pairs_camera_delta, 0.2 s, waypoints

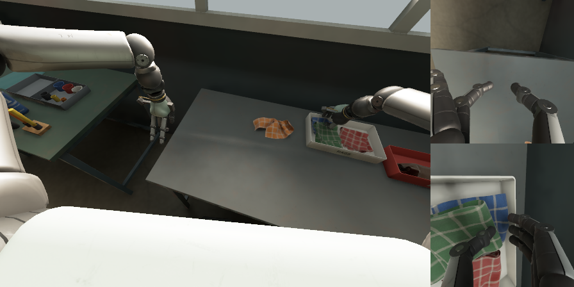R 602 -127 764, 17 4 98, 26 -97 0, 22, tips 0 -21 145, 23 19 147, 0 19 146, -23 19 147. L -208 -86 646, 0 55 84, 30 -80 52, 30, tips 0 25 145, 23 -101 131, 0 -23 147, -23 -102 129. Base. Head 5 56. Camera 1444, 0 -56 -83

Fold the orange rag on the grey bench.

R: position x=+1 y=-11 z=-15 rotation rx=+0.2 ry=+0.0 rz=+0.0 grip=+1 thumb thumb_x=+0 thumb_y=+0 thumb_z=+0 index index_x=+0 index_y=+0 index_z=+0 middle middle_x=+0 middle_y=+1 middle_z=+1 ring ring_x=+0 ring_y=+1 ring_z=+0 | L: position x=+0 y=+0 z=+0 rotation rx=+0.0 ry=+0.1 rz=+0.0 grip=+1 thumb thumb_x=+0 thumb_y=+0 thumb_z=+0 index index_x=+0 index_y=-3 index_z=-3 middle middle_x=+0 middle_y=+0 middle_z=+0 ring ring_x=+0 ring_y=-1 ring_z=+0 | base forward=+0 left=+0 turn_left=+0.0
